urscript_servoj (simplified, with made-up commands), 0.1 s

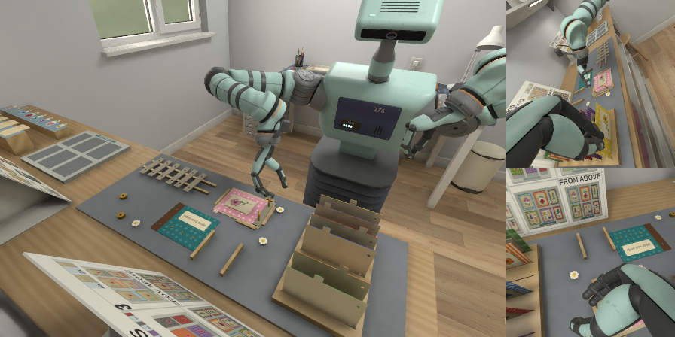R joints 90 75 -65 121 -125 81 -74, 527 -135 937, 4 69 -72, 66 -56 -50, 27, tips 13 19 105, 18 59 106, 4 59 106. L joints -5 134 47 127 148 -49 12, 383 126 1053, 0 0 -100, -53 84 0, 0, tips 12 -34 104, 18 -42 105, 4 -41 105. Torso joints 152. Base. Camera 979 37 1345, -72 -38 -58, -48 88 2
right: servoj([1.5714, 1.3059, -1.1264, 2.1130, -2.1879, 1.4198, -1.2861])
right: rq_move(169)
right: set_thumb([0.013, 0.019, 0.105])
right: set_index([0.018, 0.059, 0.106])
right: set_middle([0.004, 0.059, 0.106])
left: servoj([-0.0800, 2.3356, 0.8196, 2.2247, 2.5867, -0.8627, 0.2167])
left: rq_move(255)
left: set_thumb([0.012, -0.034, 0.104])
left: set_index([0.018, -0.042, 0.105])
left: set_middle([0.004, -0.041, 0.105])
set_torso([0.152])
set_base([0.000, 0.000, 0.0000])

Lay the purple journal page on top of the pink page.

right: servoj([1.4739, 1.3336, -1.0685, 2.1538, -2.1951, 1.2348, -1.2773])
right: set_index([0.017, 0.059, 0.106])
right: set_middle([0.004, 0.059, 0.105])
left: set_thumb([0.013, -0.038, 0.103])
left: set_index([0.018, -0.039, 0.104])
left: set_middle([0.004, -0.040, 0.104])
set_base([0.000, 0.000, 0.0003])
